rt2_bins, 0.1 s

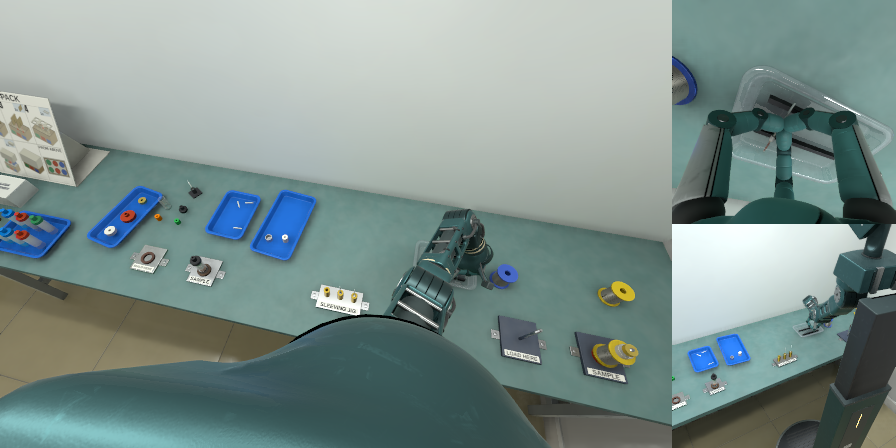R 553 -196 12, 0 0 -100, -2 100 0, 0, tips 0 -9 137, 7 4 137, -8 4 137. Base. Camera 96 24 816, 51 19 -84, 34 -94 0

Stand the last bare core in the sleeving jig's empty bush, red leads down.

0 128 128 135 128 128 128 255 128 128 128 128 128 128 128 128 128 128 128 128
